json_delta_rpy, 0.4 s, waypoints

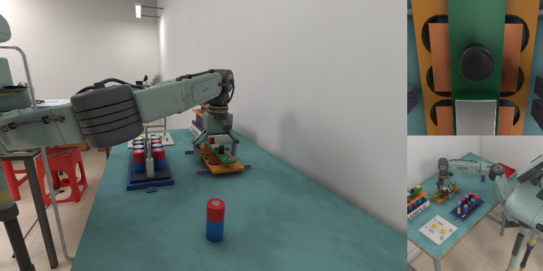R 781 -4 17, 0 0 -100, -100 0 0, 116. Camera 550 -599 284, 29 91 -29, 96 -29 2

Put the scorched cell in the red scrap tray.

{"arm": {"position": {"x": -1.1, "y": 0.4, "z": 58.1}, "rotation": {"roll": -0.1, "pitch": -0.2, "yaw": 0.1}, "grip": 0.63}}
